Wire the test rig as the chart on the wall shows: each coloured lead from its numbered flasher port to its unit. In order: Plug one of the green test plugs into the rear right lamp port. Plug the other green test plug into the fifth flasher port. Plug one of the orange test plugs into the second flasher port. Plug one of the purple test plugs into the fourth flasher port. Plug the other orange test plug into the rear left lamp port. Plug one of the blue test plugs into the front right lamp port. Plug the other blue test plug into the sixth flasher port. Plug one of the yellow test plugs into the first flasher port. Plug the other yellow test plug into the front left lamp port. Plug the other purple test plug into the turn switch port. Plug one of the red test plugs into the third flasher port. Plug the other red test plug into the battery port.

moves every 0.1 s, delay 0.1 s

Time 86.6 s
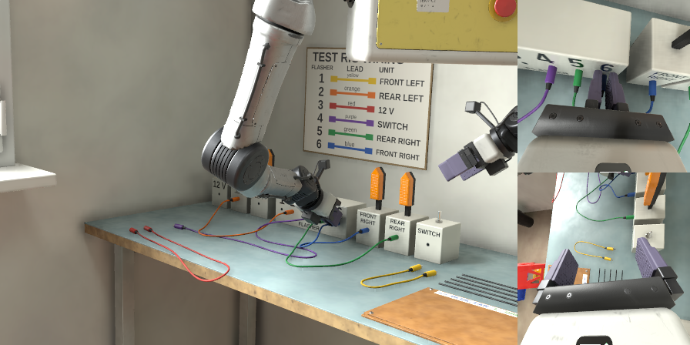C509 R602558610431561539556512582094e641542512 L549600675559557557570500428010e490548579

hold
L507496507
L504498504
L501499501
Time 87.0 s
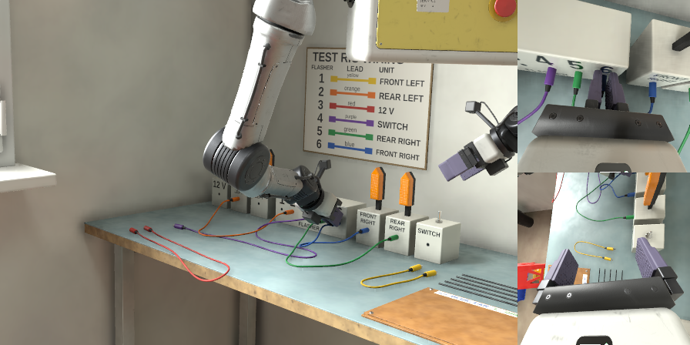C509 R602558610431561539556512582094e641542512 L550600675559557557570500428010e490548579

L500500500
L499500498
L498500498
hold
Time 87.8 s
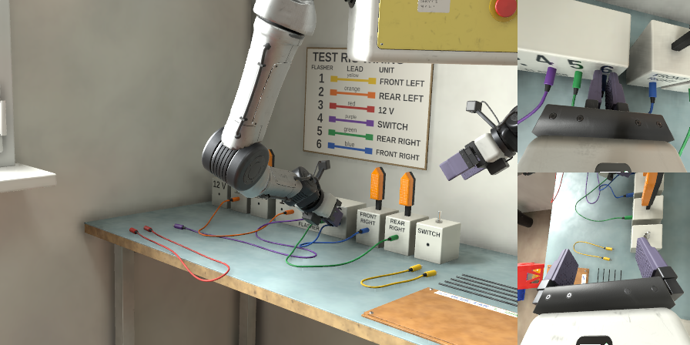C509 R602558610431561539556512582094e641542512 L550600675560556558570500428010e489548578

hold
hold
hold
hold
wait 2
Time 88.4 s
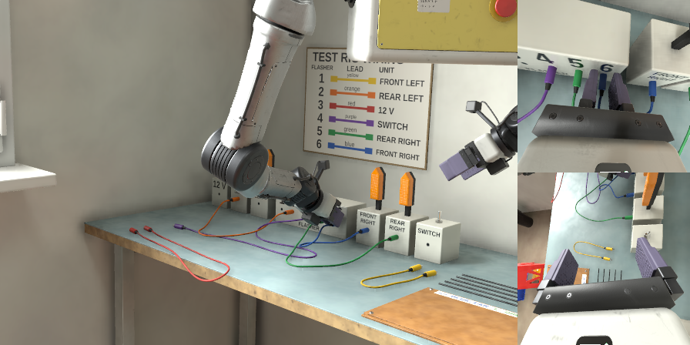C509 R602558610431561539556512582094e641542512 L549600675560556558570500428021e489548578

hold
L499499499
L493490492
L488480484
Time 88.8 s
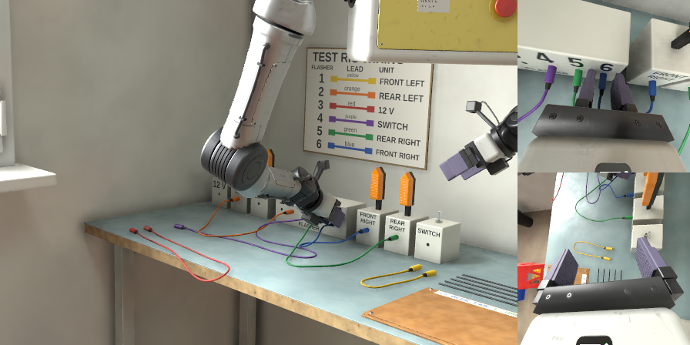C509 R602558610431561539556512582094e641542512 L549600675560556558570500428027e488548578

L490474473500502501500
L499474467499504501500
L516484464499507501500
L530495465499510501500
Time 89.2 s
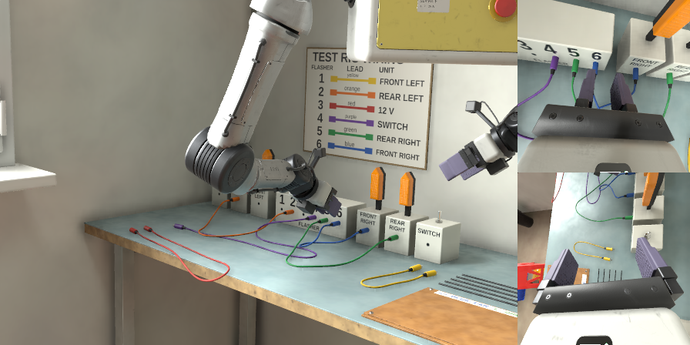C509 R602558610431561539556512582094e641542512 L546590664560557556568500427027e482547567

L538501465499512501500
L538502465498512501500
L537502465498512502500
L536502465499512502500
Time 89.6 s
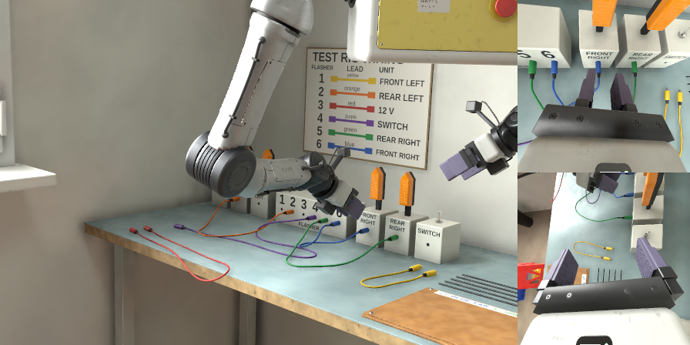C509 R602558610431561539556512582094e641542512 L558589651566558547557500418027e483549562

L535504466499512502500
L531505470499510502500
L519503482499506501500
L507501494
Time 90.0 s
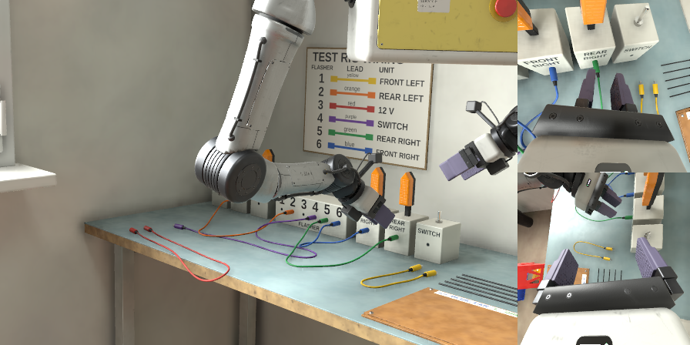C509 R602558610431561539556512582094e641542512 L575591636572562533541500409027e488551560

hold
hold
L500500500 B500499501
B494494510
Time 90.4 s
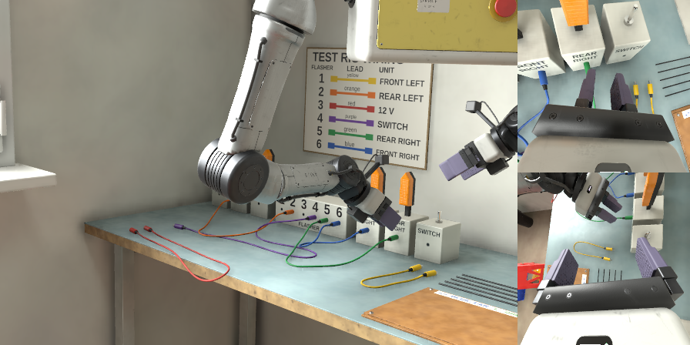C509 R602558610431561539556512582094e641542512 L576591634572562531539500408027e489551560

B482484525
B470474541
B462468552
B459467555
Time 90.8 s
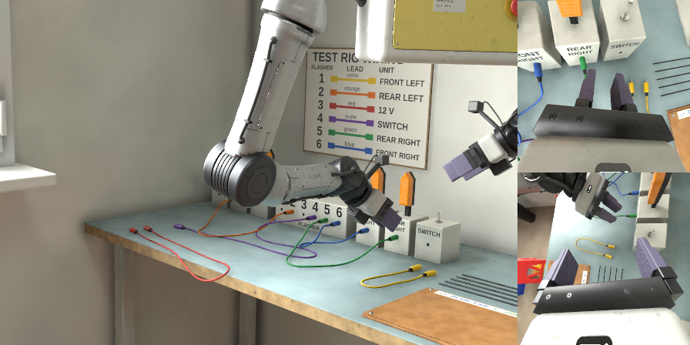C509 R604558606428561534550512586094e650542510 L576591628570562535545500411027e494551548

B462471550
B470480538
B484491521
hold
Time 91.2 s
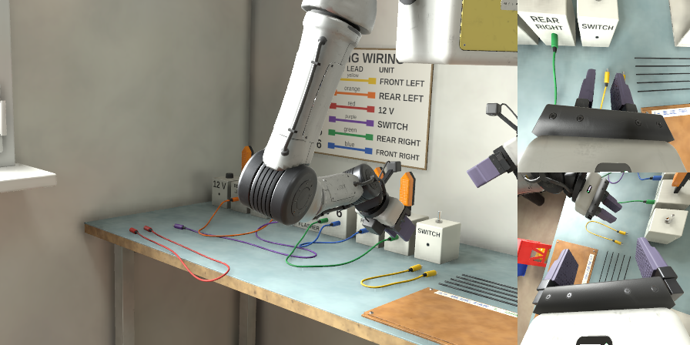C509 R610558593424561523538512592094e668542505 L580591611564562545558499418027e509551521

hold
hold
hold
hold
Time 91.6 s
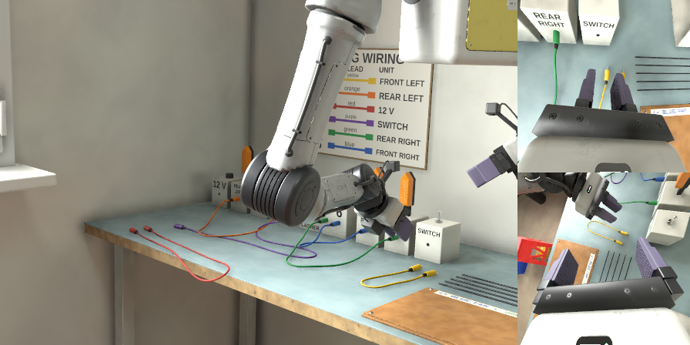C509 R609558593424561523537511592094e669542505 L578591611564562546559500419027e509551519

hold
L501502501
L506511499502500498500
L512522499503500496500
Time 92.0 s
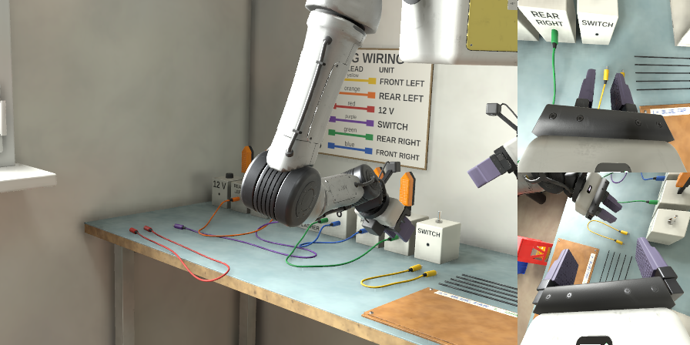C509 R609558593424561523537512592094e669542505 L578592611564562546559500419027e509551519

L515528500503501496500
L514528503503501497500
L511523504
L508518503
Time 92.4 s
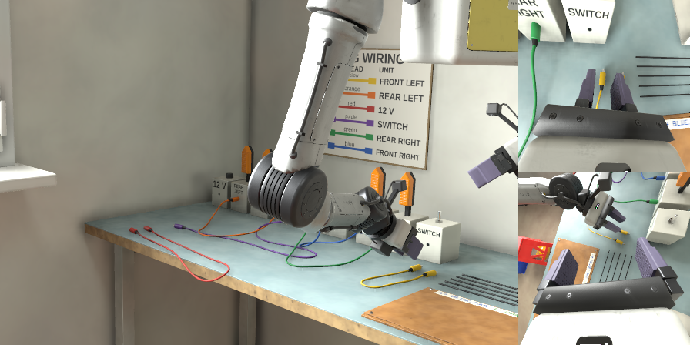C509 R609558593424561523537512592094e669542505 L584602611567556548558500419027e512552522

L505513502
L504509502
L501505502
hold
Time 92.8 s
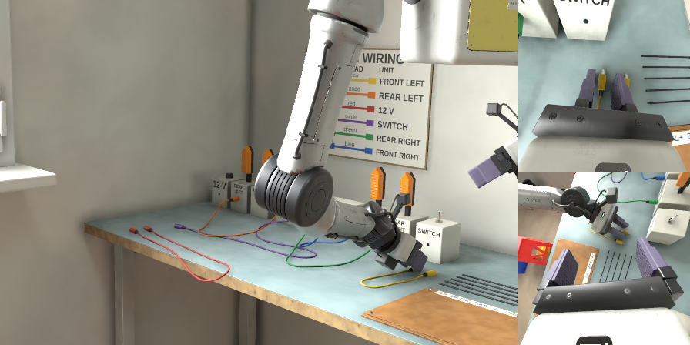C509 R609558593424561523537512592094e669542505 L587608612567556548558500419027e515552526

hold
hold
L500500500500500500473
hold
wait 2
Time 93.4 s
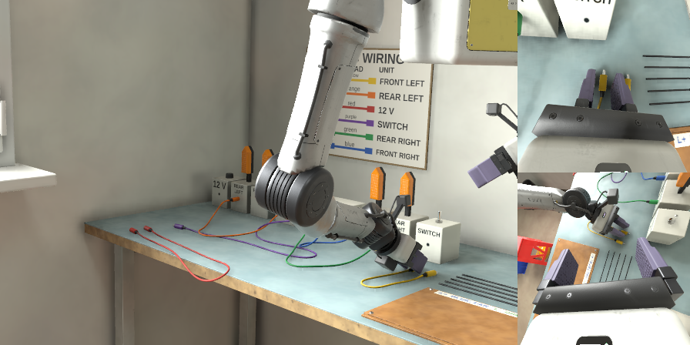C509 R609558593424561523537512592094e669542505 L587609613567556548558500419027e515552526

hold
hold
hold
hold
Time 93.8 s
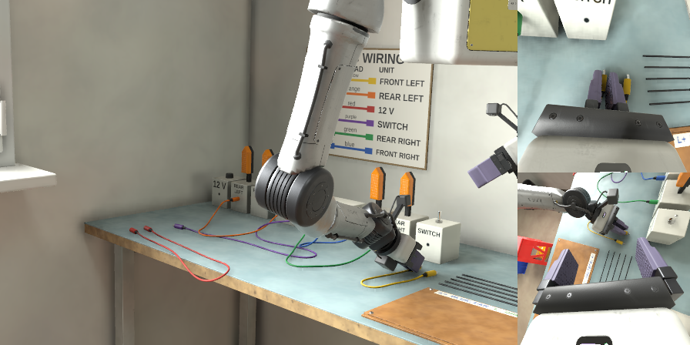C509 R609558593424561523537512592094e669542505 L587609613567556548558500419011e515552526

L501498500
L501489500
L500478500
L499465500
L499456500
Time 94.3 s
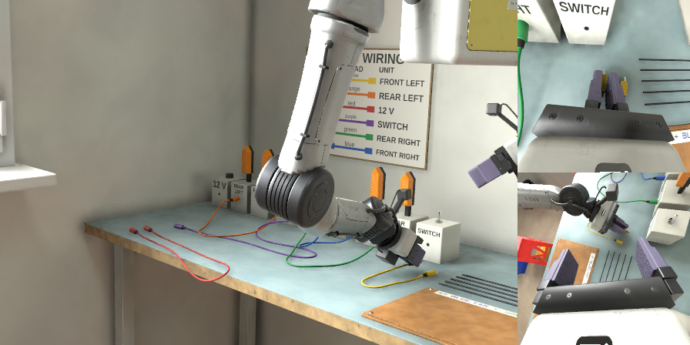C509 R609558593424561523537512592094e669542505 L587606613567556548558500419011e515553524

L499451500499500500500
L500449500
L499448500499500501500
L499448500499500502500
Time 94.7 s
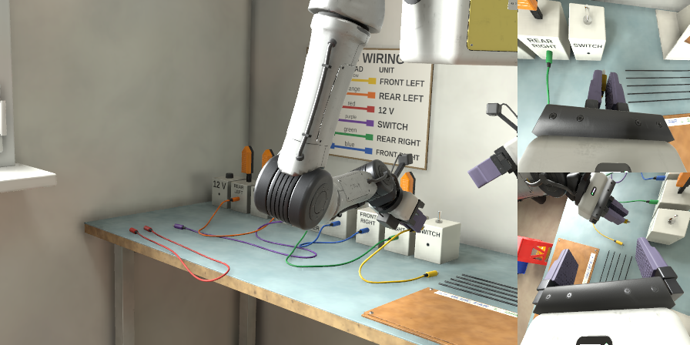C509 R609558593424561522537512592094e669542505 L586584612567557548558500419011e514552520

L498449501499500502500
L498449501499500502500
L497449501498499502500
L497449500498499502500
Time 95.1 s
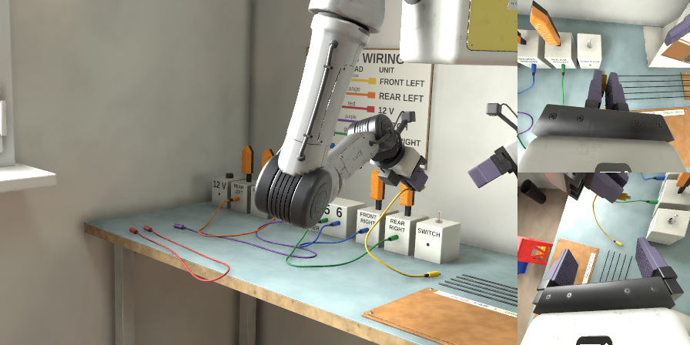C509 R609558593424561523537512592094e669542505 L586562612565560547558500419011e514552522

L495449500498499503500
L493449501497499504500
L490450501496498505500
L486454501495498507500
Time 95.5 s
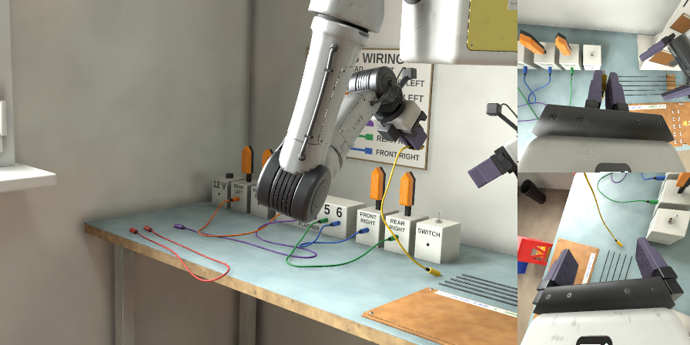C509 R609558593424561523537512592094e669542505 L583540612561564546560500420010e515552533

L475469501492496509500
L464485501491493511500e479485529
L455496501492491510500e455478517
L449500502494490507500e445476504
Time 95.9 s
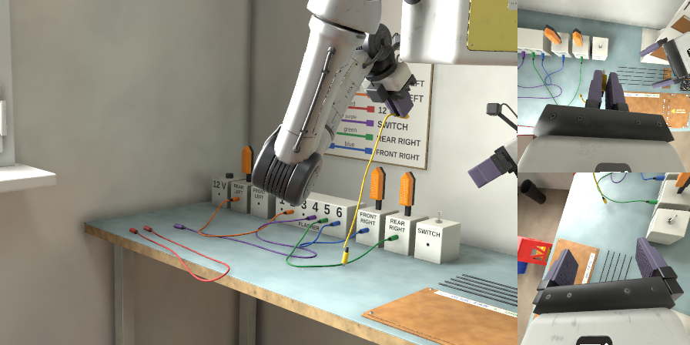C509 R609558593424561523537512592094e669542505 L573526612550576543565500424010e511547548

L446501503496490503500
L447501503498490501500
L448501503500490500500
L447500503501489500500
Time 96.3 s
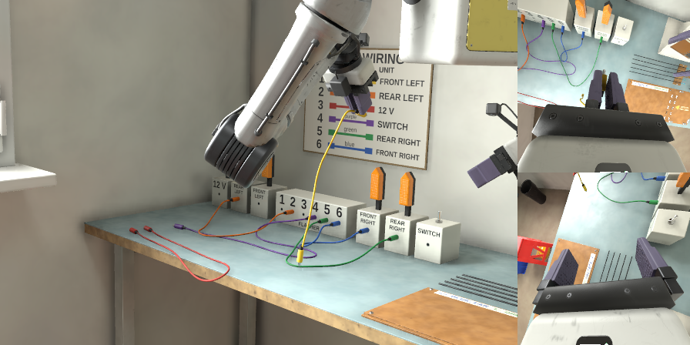C509 R609558593424561523537512592094e669542505 L551526613539581544576500435010e491539545

L449500503500489500500
L454501503500490500500
L472501502500493501500
L490500500
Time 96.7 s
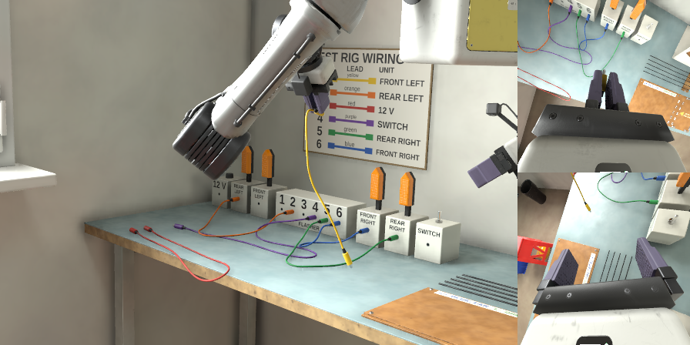C509 R609558593424561522537512592094e669542505 L529526614532581550585500447010e480534533

hold
hold
hold
hold
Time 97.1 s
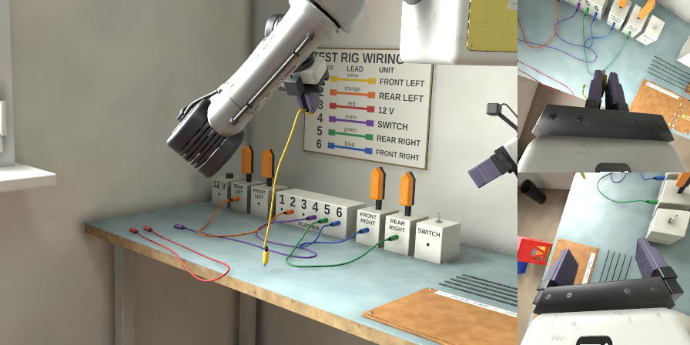C509 R609558593424561523537512592094e669542505 L527526614529581551586500449010e478533532

hold
hold
B501500500
B504502498
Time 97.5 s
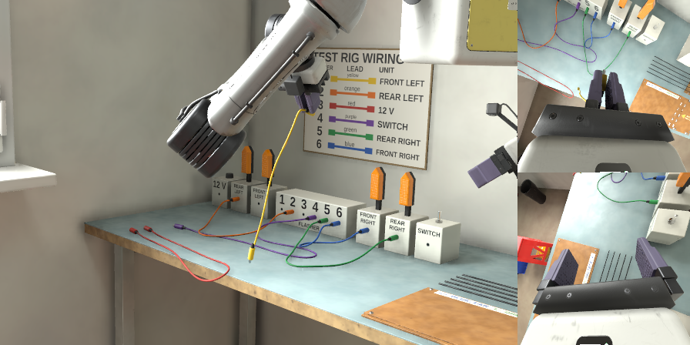C509 R609558593424561523537512592094e669542505 L527526614530581551586500449010e479533532

B511507495
B520512490
B530516486
B537521483
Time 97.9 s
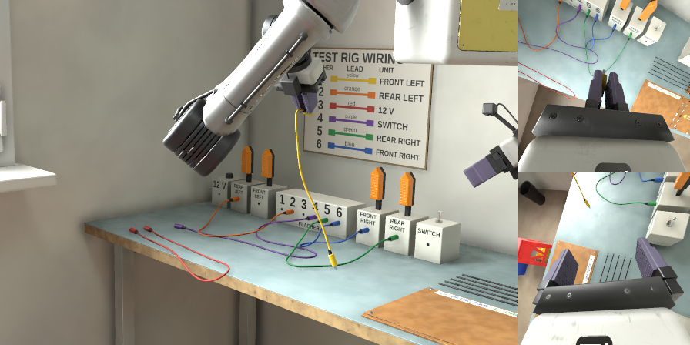C509 R607558596424561524538512592094e665542508 L525526618530581550585500448010e475533537

B543527480
B549531477
B553534475
B555536474
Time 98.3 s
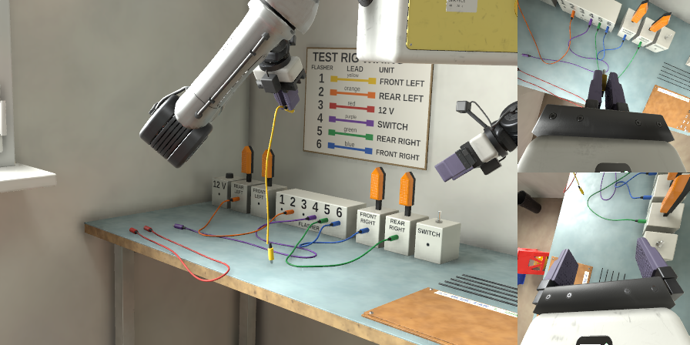C509 R596558610426561528543512589094e649542519 L515526637533581548582500443010e461533559

B556539473
B556541472
L499500500 B555541472
B552541473
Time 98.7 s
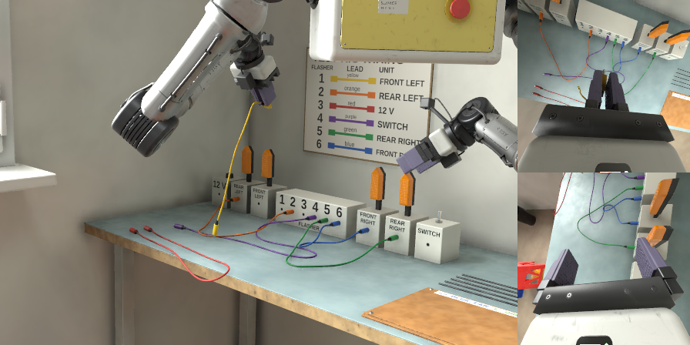C509 R581558630428561534550512586094e626542534 L503526663537581545577500437010e442533589

B547540475
B543537478
B537532480
B530528483
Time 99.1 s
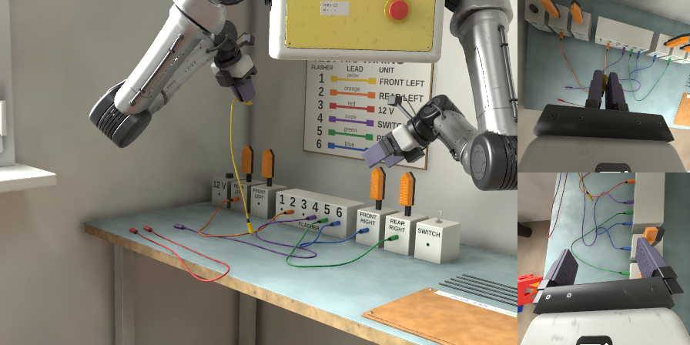C509 R566558647431561539556512582094e605542548 L491526687540581543572500431010e426533617

B523522487
B517516491
B509509495
hold
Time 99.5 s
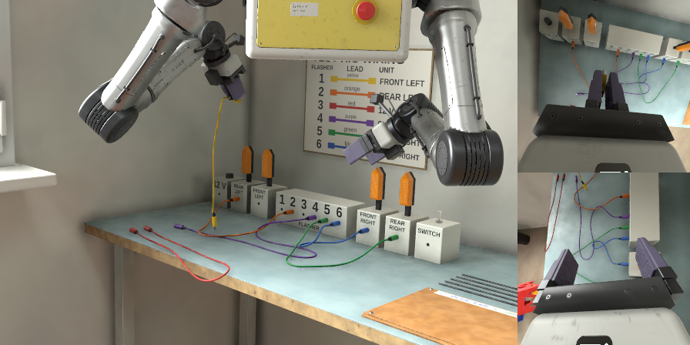C509 R559558657433561542560512579094e593542556 L485526699542581541569500428010e417533633

hold
hold
hold
hold
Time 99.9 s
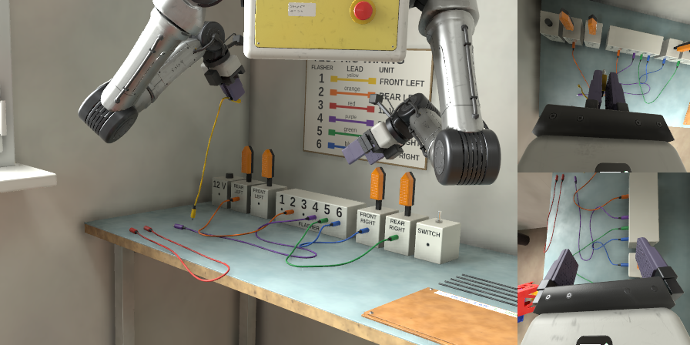C509 R559558657433561542560512579094e592542557 L485526700542581541569500428010e417533633

hold
hold
hold
hold
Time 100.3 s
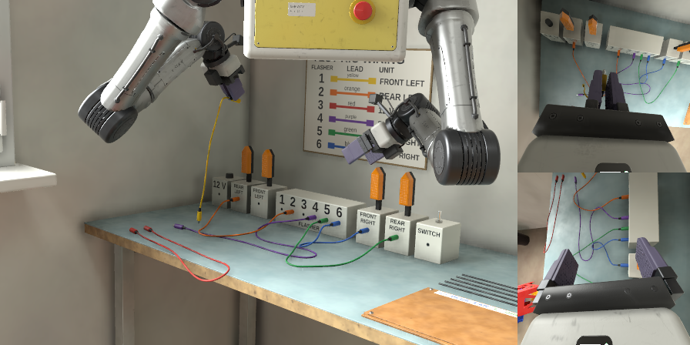C509 R558558657433561542560512579094e592542557 L485526700542581541569500428010e416533633

hold
hold
hold
hold
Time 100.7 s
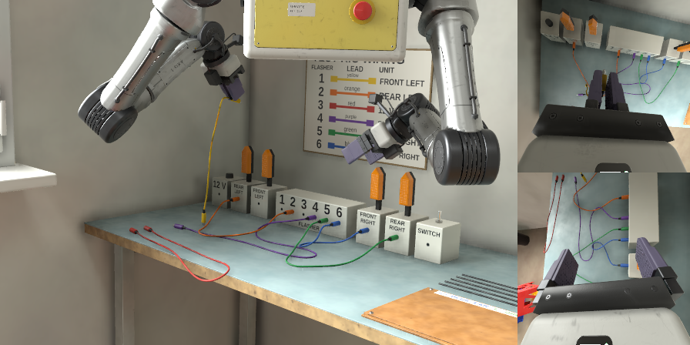C509 R558558657433561542560512579094e592542557 L485526700542581541569500428010e416533634

hold
hold
hold
hold
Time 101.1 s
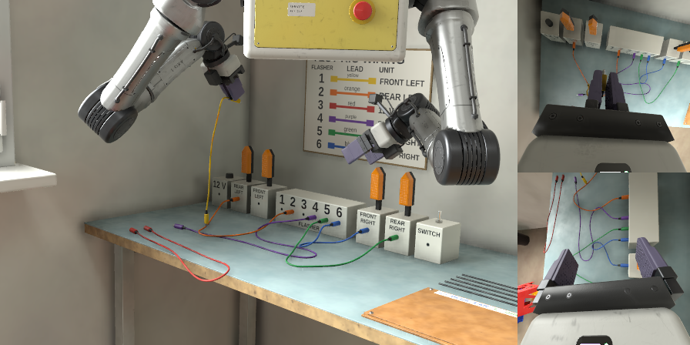C509 R558558657433561542560512579094e592542557 L485526700542581541569500428010e416533634

hold
hold
hold
hold
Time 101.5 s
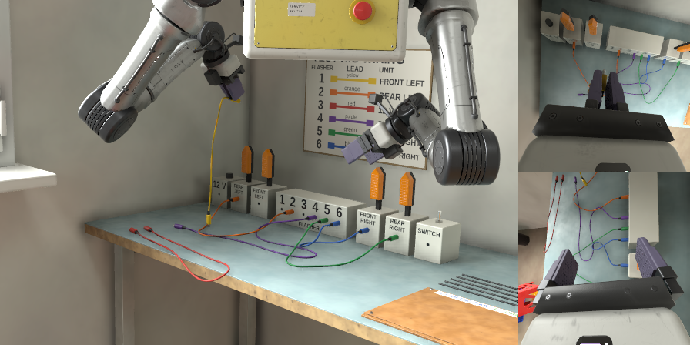C509 R558558657433561542560512579094e592542557 L485526700542581541569500428010e416533634

hold
hold
hold
hold
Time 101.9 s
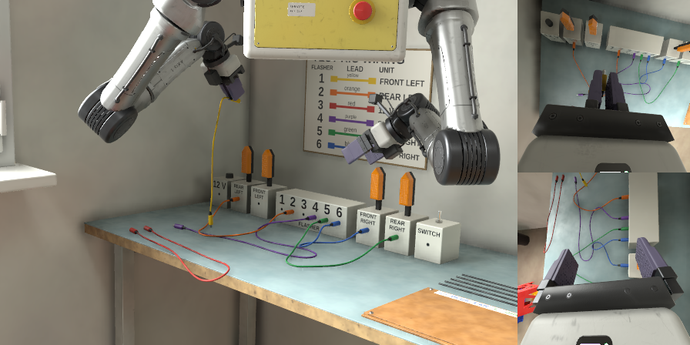C509 R558558657433561542560512579094e592542557 L485526700542581541569500428010e416533634

hold
hold
hold
L494514494
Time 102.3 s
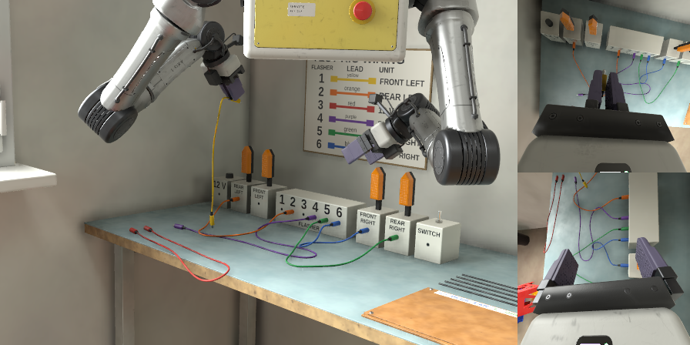C509 R558558657433561542560512579094e592542557 L485526700542581541569500428010e416533634

L488529488
L485540484
L486544484
L490548486501500499500
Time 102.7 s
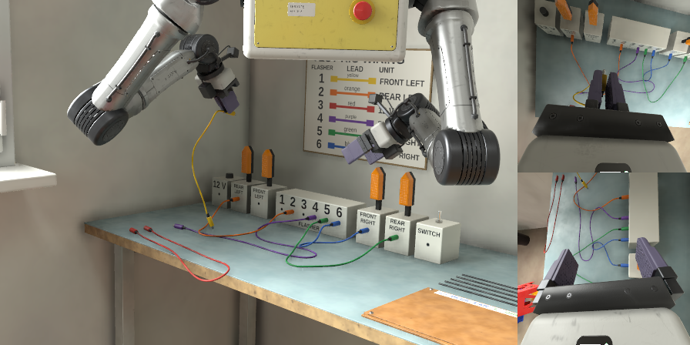C509 R558558657433561542560512579094e592542557 L481536696542581541569500428010e413534622

L497549490503500497500
L512544499505500495500
L528539508507499493500
L536535514508499491500
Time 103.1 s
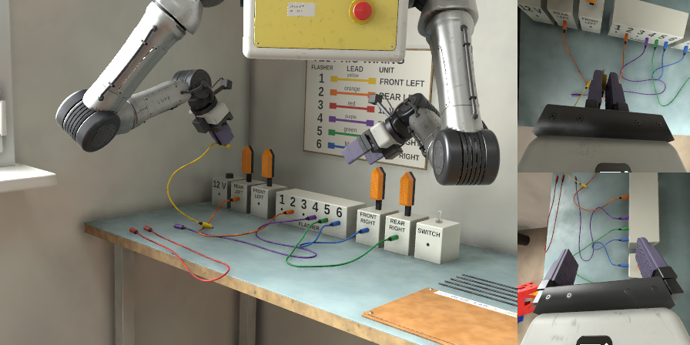C509 R558558657433561542560512579094e592542557 L481556692545578544569500428010e414536606

L537534515509500490500
L536534515509500491500
L536535515509500491500
L532538515507499493500
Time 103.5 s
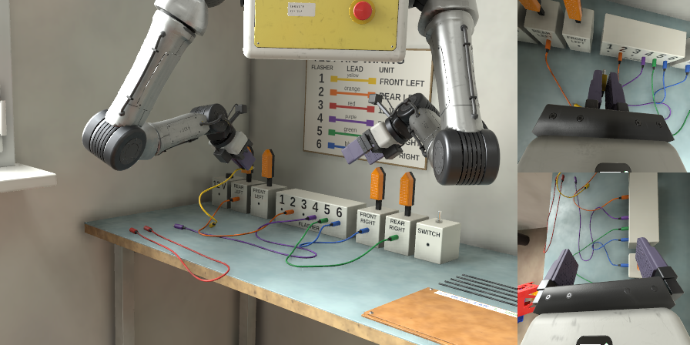C509 R558558657433561542560512579094e592542557 L496572698555565553570500428010e428545604

L525541514504499495500
L519542513502500498500
L514540512501500499500
L511533510
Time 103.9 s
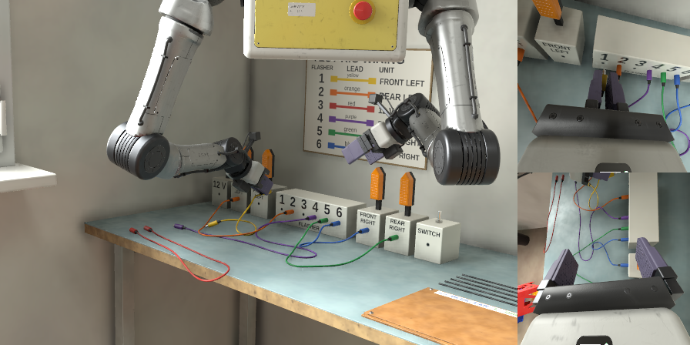C509 R558558657433561542560512579094e592542557 L507589704559557558570500429010e439550608

L507523507
L503512504
hold
hold
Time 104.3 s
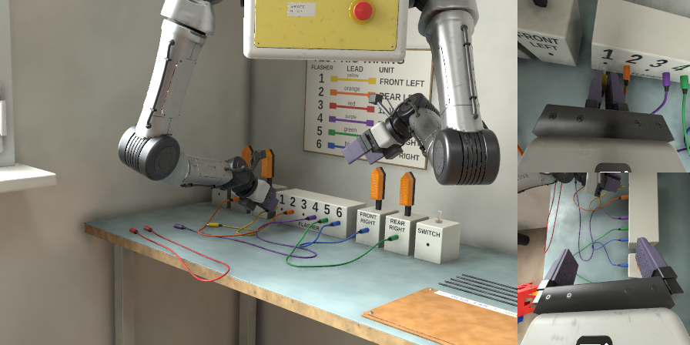C509 R558558657433561542560512579094e592542557 L510600707559556558570500429010e442551613

hold
L500500500
hold
L500500499
L501500499
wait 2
